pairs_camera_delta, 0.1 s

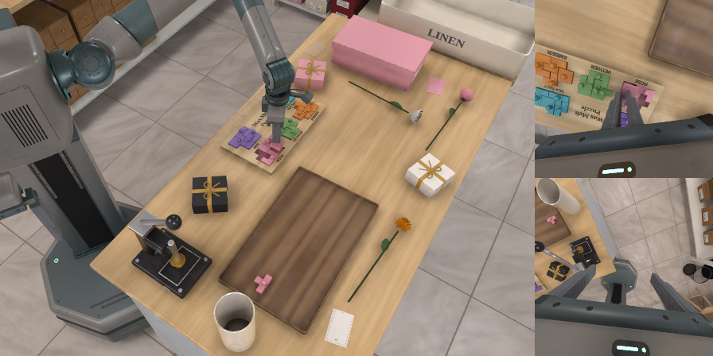R -452 126 815, 0 57 82, -89 37 -26, 128. L 30 -129 1408, 0 57 82, -12 82 -56, 12. Base. Camera 1142, 0 -57 -82

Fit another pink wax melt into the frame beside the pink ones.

R: position x=+0 y=+0 z=+0 rotation rx=+0.0 ry=+0.1 rz=-0.1 | L: position x=-1 y=+2 z=+2 grip=-5 | base forward=+0 left=+0 turn_left=+0.0
